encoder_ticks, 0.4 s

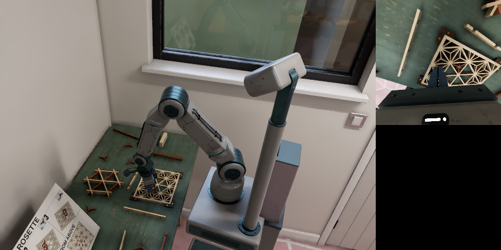R joints -22 34 -13 130 11 23 -39, 412 58 914, -8 -7 -99, 64 -77 0, 2. Torso joints 613. Base. Camera -65 968 2064, 25 -76 -59, -94 -35 5
1792,2435,1901,3525,2178,2306,1601,2,613,0,0,2048

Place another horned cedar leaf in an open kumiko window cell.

1873,2479,1912,3521,2175,2262,1537,0,613,0,0,2048
